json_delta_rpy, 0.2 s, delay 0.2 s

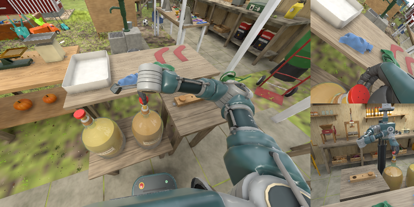R 462 5 209, -1 0 -100, 99 16 -1, 38, tips 15 20 124, 24 73 125, 4 74 125, -10 43 56, -22 42 51. Base. Camera 128 -12 598, 61 -8 -79, -13 -99 0

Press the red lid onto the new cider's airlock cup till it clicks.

{"arm": {"position": {"x": -0.3, "y": 0.0, "z": -4.8}, "grip": 0.24}}
